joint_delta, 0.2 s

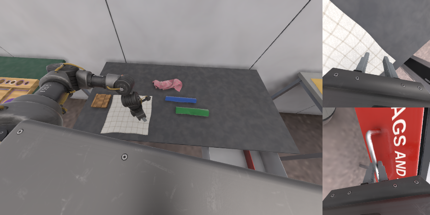R joints -49 29 12 69 -16 32 -73, 101 -524 685, 76 12 -64, 63 9 77, 12. L joints 66 38 -96 118 -69 -26 112, 387 191 872, 2 -17 -99, -78 -61 9, 40. Torso joints 845. Base. Head 12 60. Camera 116 13 1524, 49 10 -87, 21 -98 0

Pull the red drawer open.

R491500500486504519496488 B500500500
